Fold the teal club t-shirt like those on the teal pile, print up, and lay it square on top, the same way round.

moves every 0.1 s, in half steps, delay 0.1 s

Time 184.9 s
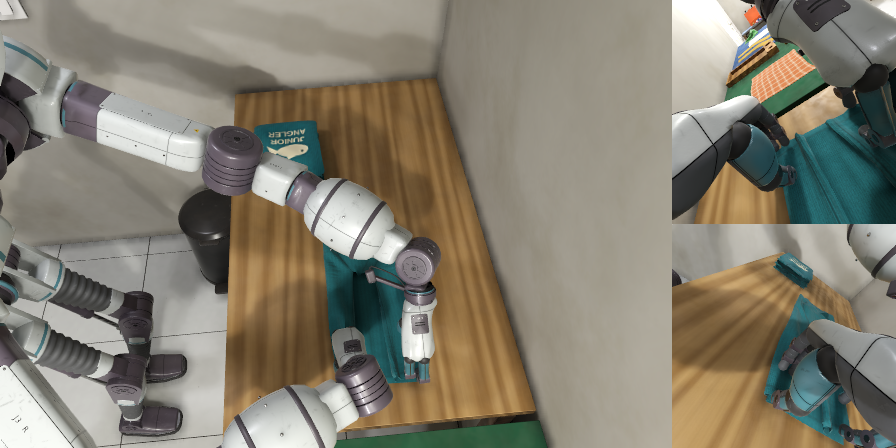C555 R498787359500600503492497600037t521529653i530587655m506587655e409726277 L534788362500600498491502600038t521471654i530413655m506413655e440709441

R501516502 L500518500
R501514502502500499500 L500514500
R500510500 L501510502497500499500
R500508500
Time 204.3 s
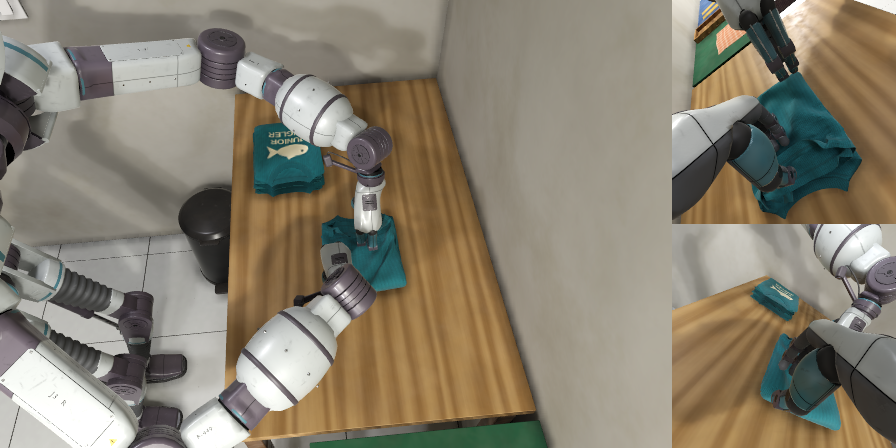C555 R492776408499599515492485599037t522529653i530587654m506587655e419735296 L510786450498597525491475596038t521471653i530413654m506413654e423707525

R500502500 L497502541
L497502537
L497504535
L497502535
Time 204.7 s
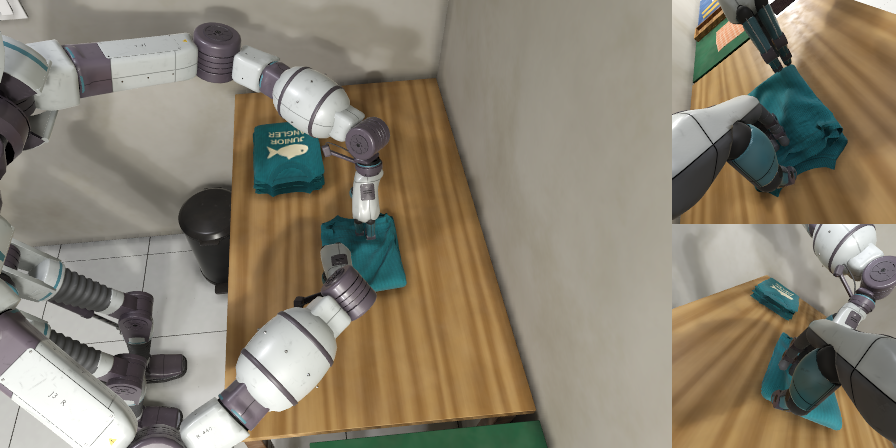C555 R492777408499599515492485599037t522529653i530587654m506587655e419735296 L509786458498597525491475596038t521471653i530413654m506413654e420706530

L497502535
L497500535
L496500533
L497500530
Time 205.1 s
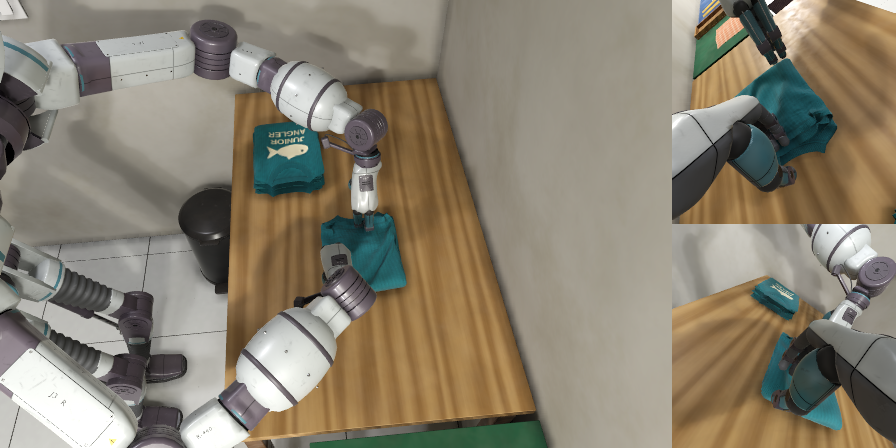C555 R492777408499599515492485599037t522529653i530587654m506587655e419735296 L508787465498597525491475596038t521471653i530413654m506413654e418707534

L500496532
L501490529498500501500
L504484520496500499500
L507480508496500499500e500488506
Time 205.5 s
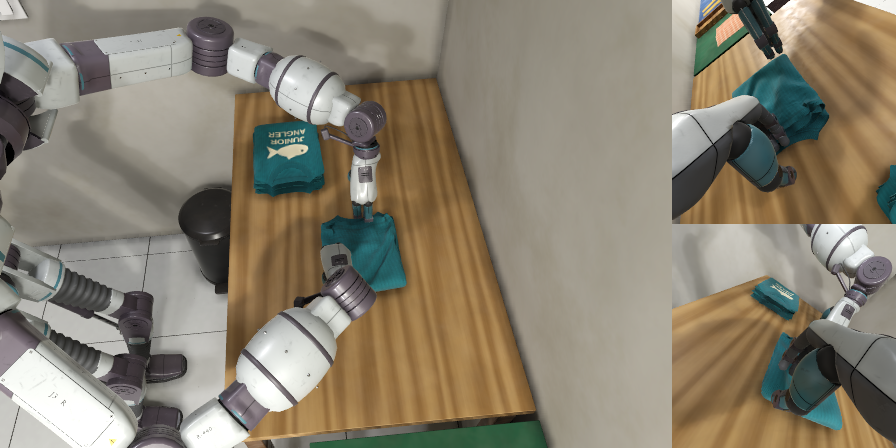C555 R492777408499599515492485599037t522529653i530587654m506587655e419735296 L508786472498597525491475597038t521471653i530413654m506413654e415706536

L511472501494500500500
L514466497494500500500
L515462493494500500500
L514460491493500498500
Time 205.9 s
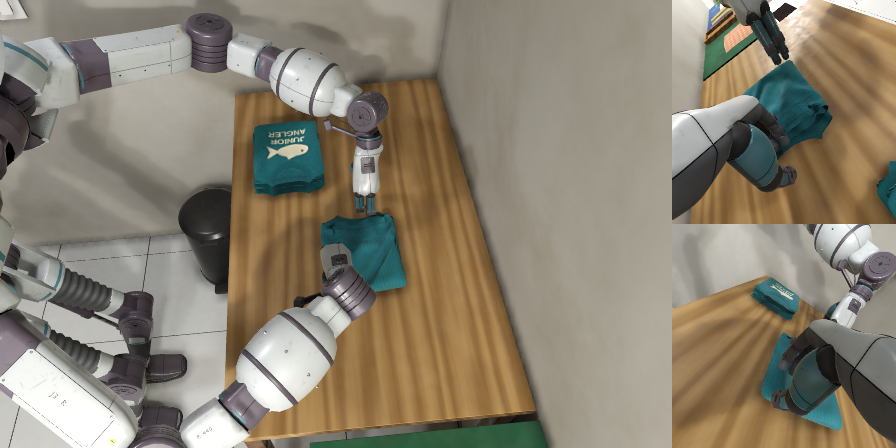C555 R492777408499599515492485599037t522529653i530587654m506587655e419735296 L510780472498598520491480598038t521471653i530413654m506413654e416704537

L509472495
L504490499498500501500
hold
hold
